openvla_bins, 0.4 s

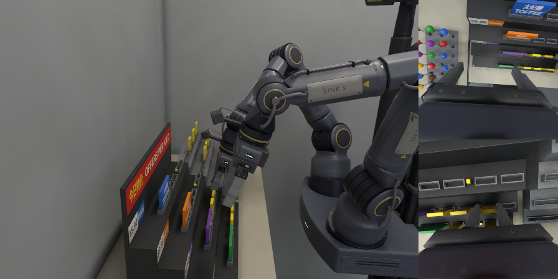R 17 143 1100, -35 87 34, 8 -33 94, 35. L 46 107 750, -35 87 33, 9 -33 94, 107. Base. Camera 620, 2 -94 -33

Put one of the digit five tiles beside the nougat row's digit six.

128 134 131 128 128 128 63 128 128 128 128 128 128 248 128 128 128
